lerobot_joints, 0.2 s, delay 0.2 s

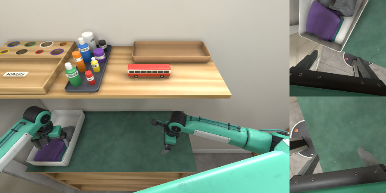R joints 23 48 -58 116 47 -76 -14, 415 -197 966, 5 18 -98, 94 -33 -1, 110. L joints 28 44 -40 99 50 -105 32, 506 349 1013, -17 12 -98, -5 -99 -11, 110. Torso joints 901. Base. Camera 131 -19 1690, 64 -16 -75, -24 -97 0
{"right_j1.pos": 23.0, "right_j2.pos": 48.0, "right_j3.pos": -57.8, "right_j4.pos": 116.5, "right_j5.pos": 47.2, "right_j6.pos": -76.5, "right_j7.pos": -14.0, "right_grip.pos": 100, "left_j1.pos": 27.8, "left_j2.pos": 44.0, "left_j3.pos": -39.5, "left_j4.pos": 98.9, "left_j5.pos": 50.3, "left_j6.pos": -105.5, "left_j7.pos": 31.5, "left_grip.pos": 100, "t1.pos": 901.3, "forward.pos": 0.0, "left.pos": 0.0, "turn_left.pos": 0.0}

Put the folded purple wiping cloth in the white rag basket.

{"done": true}
